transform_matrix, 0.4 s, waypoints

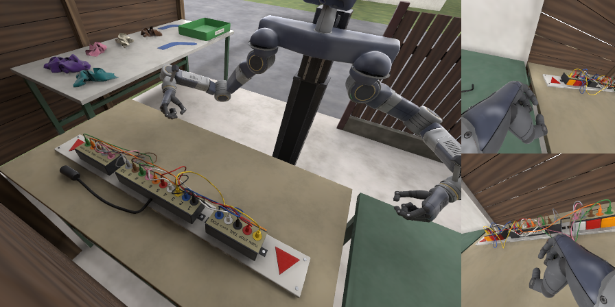R 400 -428 922, 8 82 -57, 100 -9 0, 11, tips 17 28 107, 17 65 108, 6 43 74, -10 40 66, -21 39 59. L 394 428 921, 8 -82 -57, -100 -9 0, 11, tips 17 -29 107, 17 -66 108, 7 -43 74, -10 -40 66, -21 -39 59. Base. Camera 996 136 1482, -64 -32 -70, -50 87 6
right matrix: 0.051 0.996 0.076 0.400 0.568 -0.092 0.818 -0.428 0.821 0.001 -0.571 0.922; gripper: 0.011; thumb: 0.017 0.028 0.107; index: 0.017 0.065 0.108; middle: 0.006 0.043 0.074; ring: -0.010 0.040 0.066; little: -0.021 0.039 0.059
left matrix: 0.052 -0.996 0.075 0.394 -0.569 -0.091 -0.817 0.428 0.821 0.000 -0.572 0.921; gripper: 0.011; thumb: 0.017 -0.029 0.107; index: 0.017 -0.066 0.108; middle: 0.007 -0.043 0.074; ring: -0.010 -0.040 0.066; little: -0.021 -0.039 0.059
base: 0.000 0.000 0.000

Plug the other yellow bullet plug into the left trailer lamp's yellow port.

right matrix: 0.052 0.996 0.075 0.401 0.569 -0.091 0.817 -0.427 0.821 0.001 -0.571 0.921; little: -0.021 0.039 0.060
left matrix: 0.049 -0.997 0.068 0.395 -0.573 -0.083 -0.815 0.428 0.818 0.001 -0.575 0.921; thumb: 0.017 -0.028 0.106; little: -0.022 -0.040 0.059
